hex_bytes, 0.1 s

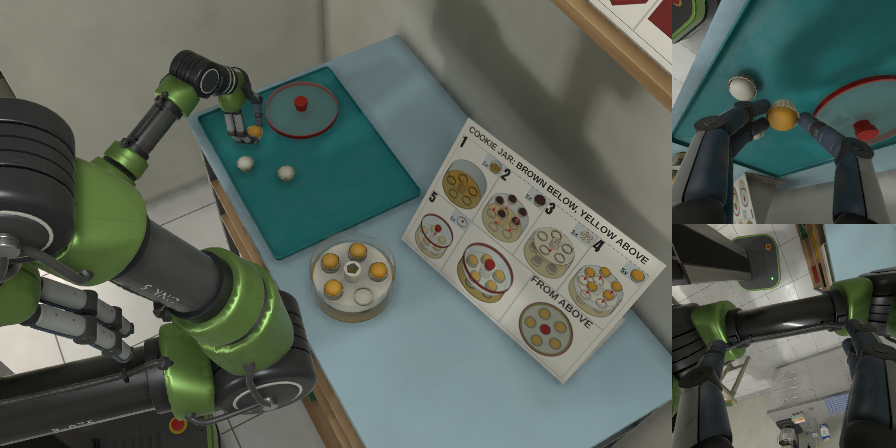R -266 541 224, 0 100 0, 99 0 17, 126, tips 0 -75 146, 12 74 147, -12 74 147. L -200 1149 990, 26 96 -10, 36 0 93, 29, tips 0 24 145, 12 -23 147, -12 -23 147. Base. Camera 2037, -1 84 54, 100 2 0

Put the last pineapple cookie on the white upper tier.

7FB7FF8018008008000008008008008008008008008008006DE73381382280487DE25800800800800800800800800800800800800
